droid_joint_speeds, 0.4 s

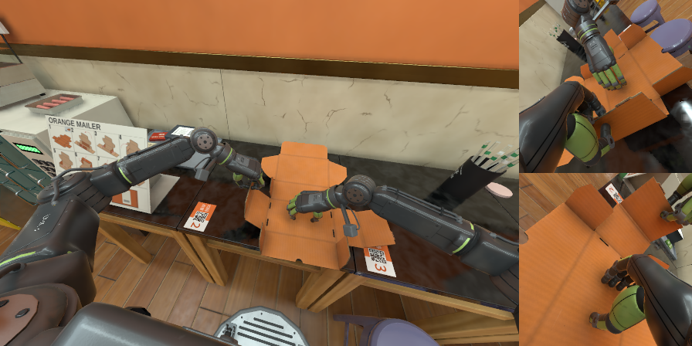R joints 66 40 -81 101 86 -51 -39, 450 -53 18, 15 1 -99, -1 100 1, 50, tips 15 14 125, 21 78 125, 4 80 125, -12 81 122, -27 83 109. L joints 64 51 -64 104 99 -62 -40, 461 131 110, 9 -10 -99, -13 99 -11, 0, tips 16 -36 106, 20 -50 107, 7 -46 62, -10 -42 56, -22 -42 51. Torso joints 337. Base. Camera 100 21 549, 70 17 -70, 23 -97 0

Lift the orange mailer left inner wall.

[0.00, 0.00, 0.00, 0.00, 0.00, 0.00, 0.01, 0.43, 0.001, -0.003, 0.001, 0.000, 0.002, 0.002, 0.000, 0.000, 0.000, 0.000, 0.000, 0.000, 0.000, 0.000, 0.000, 0.53, -0.74, -0.39, -0.23, -0.40, -0.51, 0.62, 1.00, 0.000, 0.000, 0.000, 0.000, 0.000, 0.000, 0.000, 0.000, 0.000, 0.001, -0.004, -0.002, 0.000, 0.000, 0.000, -0.001, 0.000, 0.000, 0.000]
